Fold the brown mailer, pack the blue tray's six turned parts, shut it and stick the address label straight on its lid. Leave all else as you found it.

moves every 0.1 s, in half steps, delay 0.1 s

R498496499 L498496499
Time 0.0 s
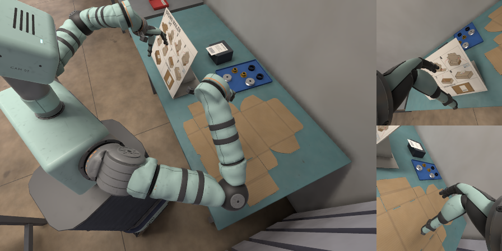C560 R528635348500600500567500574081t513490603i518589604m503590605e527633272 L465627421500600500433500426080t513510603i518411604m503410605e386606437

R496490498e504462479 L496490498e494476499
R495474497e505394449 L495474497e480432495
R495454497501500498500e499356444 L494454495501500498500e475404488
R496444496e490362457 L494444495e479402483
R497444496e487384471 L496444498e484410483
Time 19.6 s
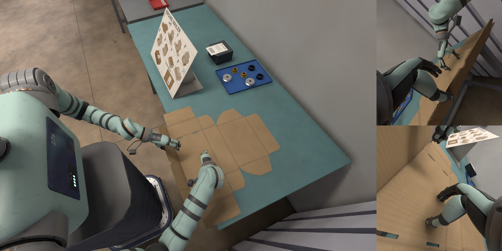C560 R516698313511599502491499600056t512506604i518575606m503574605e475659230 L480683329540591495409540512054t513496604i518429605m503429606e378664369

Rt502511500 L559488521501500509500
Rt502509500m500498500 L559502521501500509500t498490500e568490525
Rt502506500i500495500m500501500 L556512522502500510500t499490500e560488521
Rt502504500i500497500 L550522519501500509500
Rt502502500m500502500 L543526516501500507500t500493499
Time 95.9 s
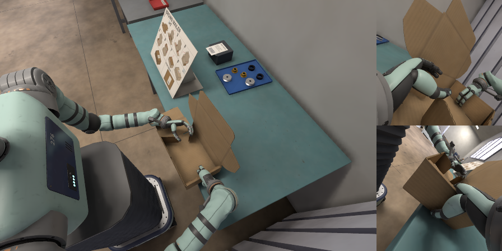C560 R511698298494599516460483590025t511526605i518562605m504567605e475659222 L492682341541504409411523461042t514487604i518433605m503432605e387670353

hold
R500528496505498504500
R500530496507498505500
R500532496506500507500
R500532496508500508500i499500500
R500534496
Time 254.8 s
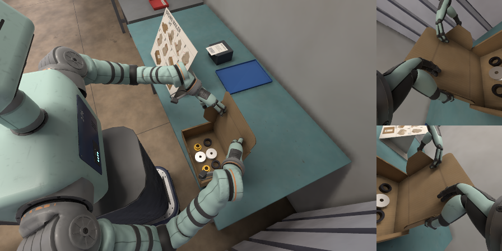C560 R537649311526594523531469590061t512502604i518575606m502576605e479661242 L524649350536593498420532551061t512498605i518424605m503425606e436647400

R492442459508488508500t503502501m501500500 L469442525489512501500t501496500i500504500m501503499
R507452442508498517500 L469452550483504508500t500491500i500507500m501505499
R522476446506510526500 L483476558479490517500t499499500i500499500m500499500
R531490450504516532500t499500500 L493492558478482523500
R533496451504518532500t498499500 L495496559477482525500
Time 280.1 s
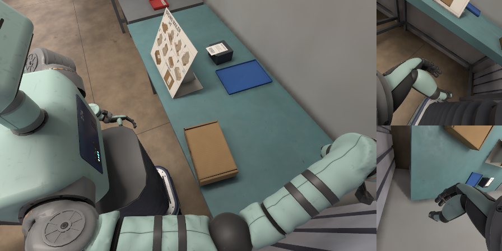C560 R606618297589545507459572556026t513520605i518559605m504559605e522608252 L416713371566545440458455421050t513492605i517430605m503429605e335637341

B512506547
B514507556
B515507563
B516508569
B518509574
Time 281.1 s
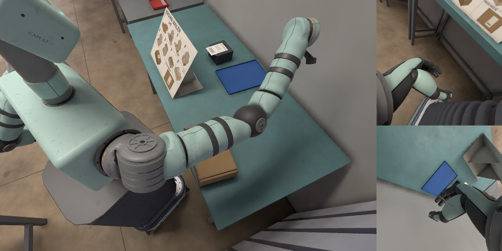C560 R593618408575545549437572529026t513520605i518559605m504559605e541608330 L390713380587545479502455411050t513492605i517430605m503429605e335637313

B517509573
B517508569
B515507563
B513507556
B512506548
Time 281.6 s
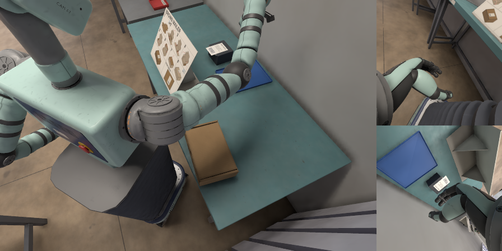C560 R564618459559545567432572512026t513520605i518559605m504559605e535608368 L376713379589545502525455414050t513492605i517430605m503429605e339637301

B510504539
B507503530
B505502520
B502501509
hold
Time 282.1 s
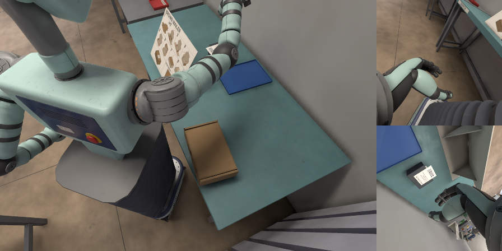C560 R547618480551545574431572504026t513520605i518559605m504559605e530608383 L370713378588545513535455418050t513492605i517430605m503429605e342637296

hold
hold
hold
hold
hold
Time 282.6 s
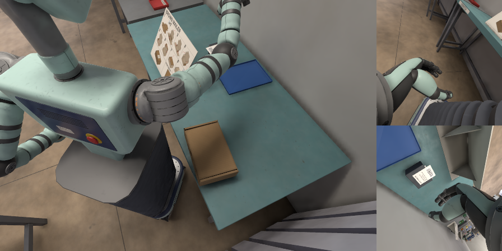C560 R547618479551545574431572504026t513520605i518559605m504559605e530608383 L370713377588545513535455418050t513492605i517430605m503429605e342637296

hold
R499520492504490488500
R497548488507482475500
R499558487507478471500
R499556487507478471500
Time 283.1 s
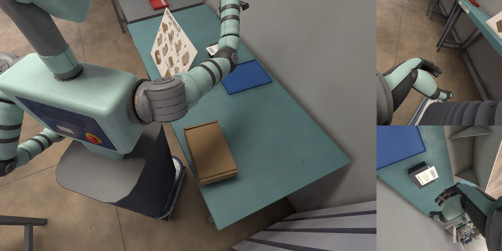C560 R547626478548535581442581500026t513520605i518559605m504559605e532617378 L370713377588545513535455418050t513492605i517430605m503429605e342637296

R499556487508478473500
R497556488508478473500
R499556487507478471500
R500556489507478471500
R500556489507478471500
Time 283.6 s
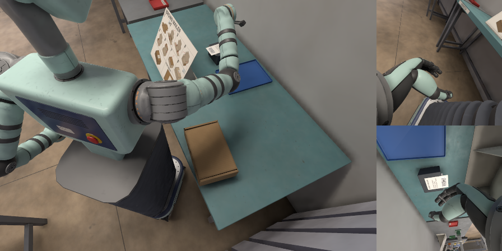C560 R546641476538518590464593496026t513520605i518559605m504559605e535629368 L370713377588545513535455418050t513492605i517430605m503429605e342637296

R499556487507478471500
R499556487507478471500
R500554489508478473500
R498556490506478474500
R492558490505480476500e493528477
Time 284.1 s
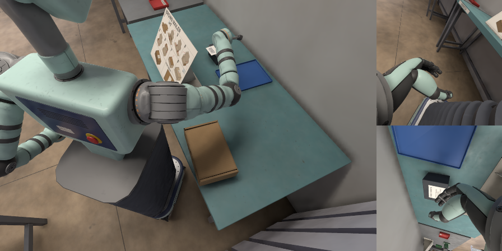C560 R546656473521504598491600498026t513520605i518559605m504559605e536636359 L370713377588545513535455418050t513492605i517430605m503429605e342637296

R475562497505486485500
R458566502502492495500
R450570505500494500500
R450568505500494500500
R459554500
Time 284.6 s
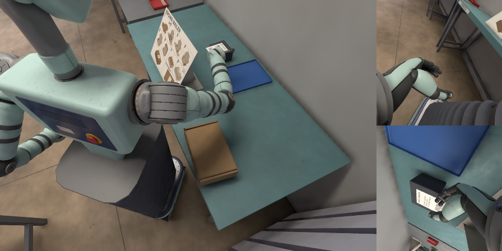C560 R536675474511500599500600500026t513520605i518559605m504559605e529644359 L370713377588545513535455418050t513492605i517430605m503429605e342637296

R469538493
R481518497
hold
hold
hold
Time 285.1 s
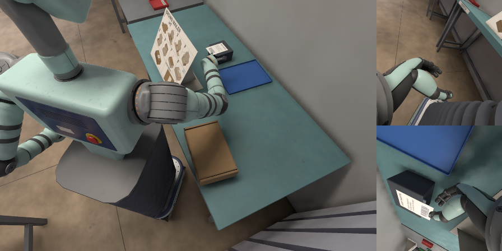C560 R531683474510500599500600500026t513520605i518559605m504558605e526646359 L370713377588545513535455418050t513492605i517430605m503429605e342637296

R501496497
hold
R499496509
R494496528
R493498540
R492498542
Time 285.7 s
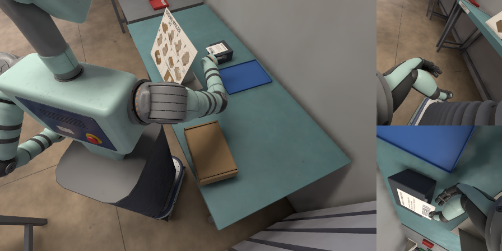C560 R530683479510500599500600500026t513520605i518559605m504558605e523644365 L370713377588545513535455418050t513492605i517430605m503429605e342637296

R491496536
R494496528
R498496516
hold
hold
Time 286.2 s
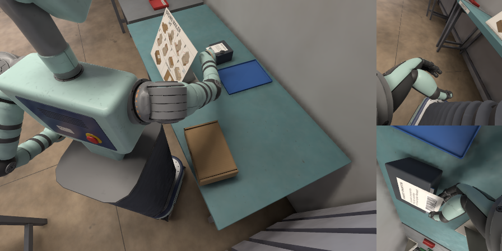C560 R529683485510500599500600500026t513520605i518559605m504558605e519640372 L370713377588545513535455418050t513492605i517430605m503429605e342637296

hold
R500496500t500506500i500495500m500495500
hold
Rt500506500i500495500m500495500
Rt500505500i500495500m500495500
Rt500505500i500495500m500495500
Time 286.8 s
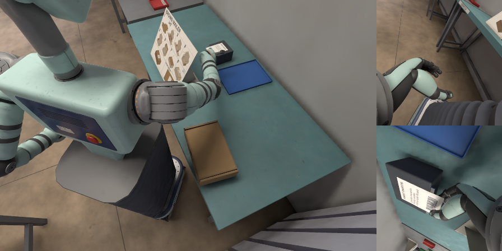C560 R529683486510500599500600500014t513527605i518553605m504553605e519640373 L370713377588545513535455418050t513492605i517430605m503429605e342637296

Rt500505500i500495500m500495500
Rt500505500i500495500m500495500
Rt500505500i500495500m500495500
Rt500505500i500494500m500495500
Ri500495500
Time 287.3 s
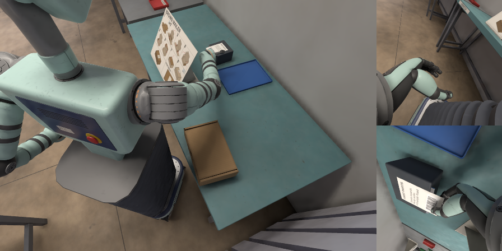C560 R529683486510500599500600500000t513533605i518546606m504545606e519640373 L370713377588545513535455418050t513492605i517430605m503429605e342637296

Rt500506498i500496498m500498499
Rt501512495i499493496m500496497
Rt502517493i499490495m500495497
hold
hold
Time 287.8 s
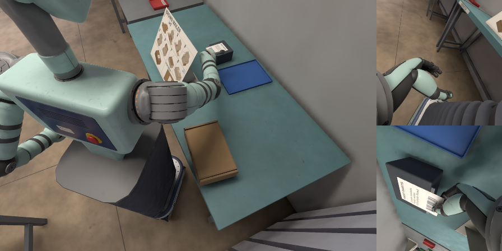C560 R529683486510500599500600500000t513536604i517544605m503544605e519640373 L370713377588545513535455418050t513492605i517430605m503429605e342637296

hold
R500478496
R501460497
R506450498
R510444498
